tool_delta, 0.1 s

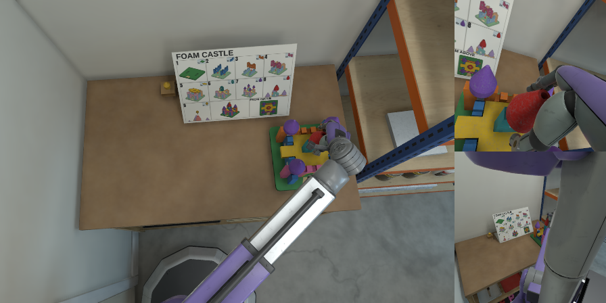R 293 971 323, -18 98 4, 37 2 93, 70, tips 15 5 122, 24 90 123, 6 90 123, -8 30 73, -18 31 65. Base. Camera 2004, 0 96 28, 100 0 0

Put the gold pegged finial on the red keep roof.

R504500479500500500501i500500500m500500500r500501503l500501502 B500500500
